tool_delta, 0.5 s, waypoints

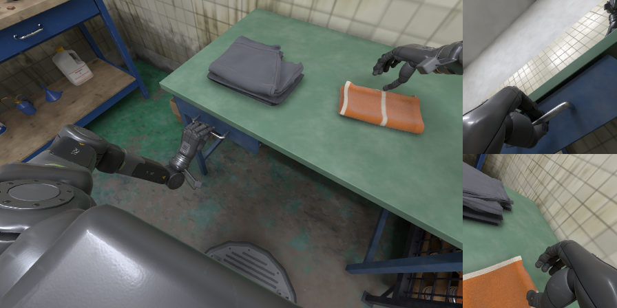R 433 407 500, -6 97 23, -24 -24 94, 40, tips 15 19 124, 21 74 126, 4 74 125, -12 75 121, -28 77 109. L -96 585 466, 58 21 79, -13 98 -17, 0, tips 16 -41 123, 22 -50 125, 7 -45 123, -13 -47 122, -27 -55 110. Base. Head 26 54. Camera 1324, -3 85 52, 100 3 0

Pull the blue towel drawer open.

R500499499500500500499t500499500i500500500m500500500r500500500l499500500 L501502480500500500500t502468483i497521489m498505496r501505497l501506498 B500500500
